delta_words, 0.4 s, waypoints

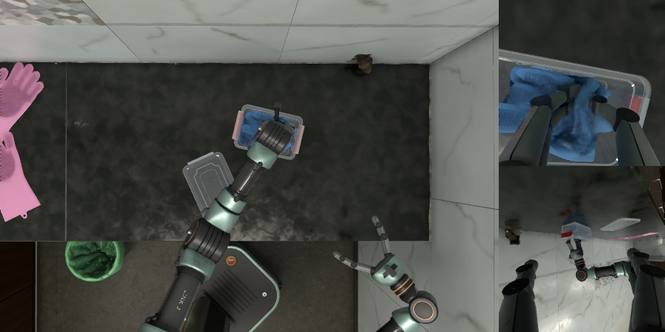R 316 1025 -201, -63 36 69, -74 0 -67, 126, tips 0 -76 146, 12 74 147, -12 73 147. L 102 1142 127, 12 97 22, 99 -10 -11, 4, tips 0 12 146, 12 -8 147, -12 -10 148. Camera 1198, 1 100 0, 100 -1 0

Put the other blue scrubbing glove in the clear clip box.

R away 1t500500500i500500500m500500500 L up 1 near 1 tipnear 1 open 45t500524500i500473499m500476499
